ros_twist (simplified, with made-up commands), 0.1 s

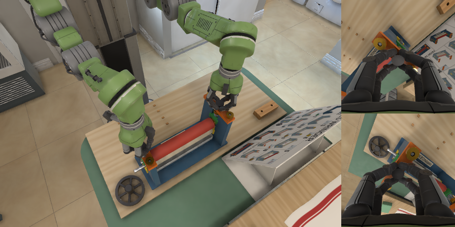R 577 -135 231, 1 0 -100, -59 81 0, 0, tips 19 -8 145, 18 8 146, -18 6 145, -18 -6 145. L 575 163 231, 0 0 -100, 73 69 0, 3, tips 18 9 146, 18 -10 146, -18 -8 146, -18 8 146. Base. Camera 851 -181 800, -48 26 -83, 51 86 -3

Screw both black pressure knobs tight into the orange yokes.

right_twist: {linear: {x: 0.000, y: 0.003, z: 0.003}, angular: {x: 0.00, y: 0.00, z: -2.13}}
right_gripper: {position: 0.000}
right_thumb: {thumb_x: 0.009, thumb_y: -0.014, thumb_z: 0.002}
right_index: {index_x: 0.000, index_y: 0.000, index_z: 0.000}
right_middle: {middle_x: 0.000, middle_y: 0.010, middle_z: 0.004}
right_ring: {ring_x: 0.000, ring_y: 0.000, ring_z: 0.000}
left_twist: {linear: {x: 0.000, y: 0.000, z: 0.000}, angular: {x: 0.02, y: -0.03, z: -2.11}}
left_gripper: {position: 0.000}
left_thumb: {thumb_x: 0.000, thumb_y: 0.000, thumb_z: 0.000}
left_index: {index_x: 0.000, index_y: 0.000, index_z: 0.000}
left_middle: {middle_x: 0.000, middle_y: 0.000, middle_z: 0.000}
left_ring: {ring_x: 0.000, ring_y: 0.000, ring_z: 0.000}
cmd_vel: {linear: {x: 0.000, y: 0.000}, angular: {z: 0.00}}
